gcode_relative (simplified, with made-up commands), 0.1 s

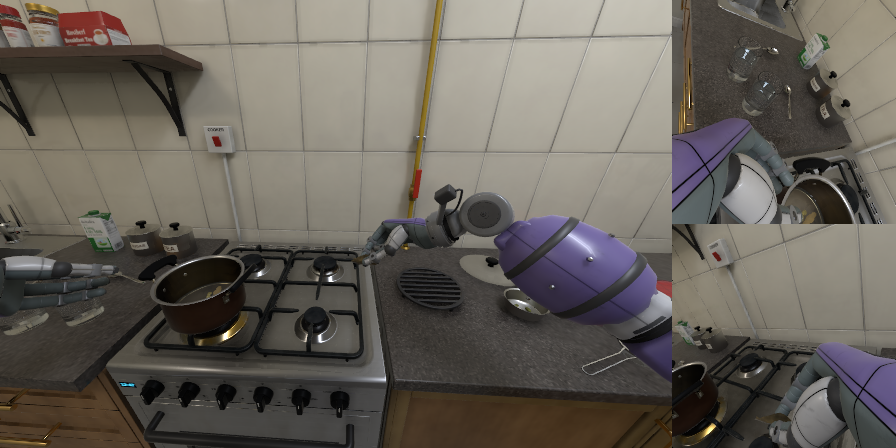R 591 -34 1044, -23 72 -65, 96 28 -3, 0, tips 15 37 123, 16 54 124, 7 45 62, -10 44 55. L 473 398 1074, 77 -47 -42, -25 -84 48, 21, tips 15 -29 125, 21 -65 125, 4 -65 125, -12 -65 122. Camera 196 5 1289, 92 5 -40, 6 -100 0

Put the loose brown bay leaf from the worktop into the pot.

T1 G91 G1 X0.0 Y22.5 Z6.5 A0.3 B0.0 C0.9 S0.0
T2 G91 G1 X-7.6 Y2.2 Z-16.9 A0.7 B-0.1 C-0.7 S21.0
